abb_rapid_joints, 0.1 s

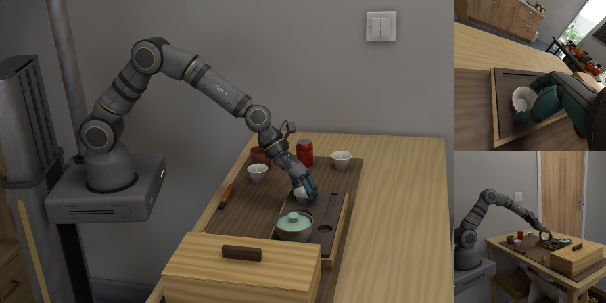R joints 1 33 -15 93 -27 21 72, 598 -154 59, 20 12 -97, 56 -83 1, 48, tips 13 8 105, 18 69 105, 4 68 105. Torso joints 516. Base. Camera 576 -1406 767, -12 90 -42, 99 9 -8
MoveAbsJ [1.2,33.2,-14.7,92.9,-27.0,21.3,72.2], vmax, fine, tool0;
g_MoveTo 48.0;
Set_thumb [12.7,8.1,104.5];
Set_index [17.6,69.4,104.9];
Set_middle [3.7,68.1,105.4];
Set_torso [515.9];
Set_base [0.0,0.0,0.0];

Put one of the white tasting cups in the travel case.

MoveAbsJ [1.2,33.2,-14.7,93.0,-27.0,21.2,72.2], vmax, fine, tool0;
g_MoveTo 49.7;
Set_thumb [12.8,6.8,104.6];
Set_index [17.8,70.6,105.0];
Set_middle [3.8,69.1,105.5];
Set_base [-0.1,-0.1,0.0];
